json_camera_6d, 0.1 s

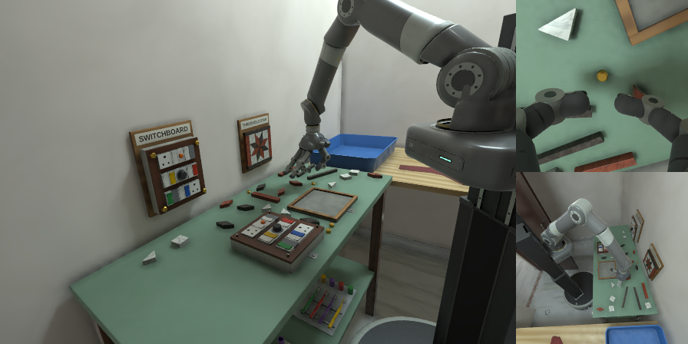R 246 -6 1182, 8 94 33, -91 20 -36, 25, tips 0 -25 158, 30 125 157, 0 23 160, -30 123 159. Base. Camera 1291, -8 -94 -33
{"arm": {"position": [0.246, -0.006, 1.182], "rotation": [0.403, 0.275, -0.873, -0.912, 0.199, -0.358], "gripper": 0.025, "thumb": [0.000, -0.025, 0.158], "index": [0.030, 0.125, 0.157], "middle": [0.000, 0.023, 0.160], "ring": [-0.030, 0.123, 0.159]}, "base": [0.000, 0.000, 0.000]}

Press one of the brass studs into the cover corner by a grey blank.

{"arm": {"position": [0.247, 0.005, 1.186], "rotation": [0.403, 0.275, -0.873, -0.912, 0.199, -0.358], "gripper": 0.024, "thumb": [0.000, -0.025, 0.158], "index": [0.030, 0.124, 0.157], "middle": [0.000, 0.023, 0.160], "ring": [-0.030, 0.125, 0.157]}, "base": [0.000, 0.000, 0.000]}
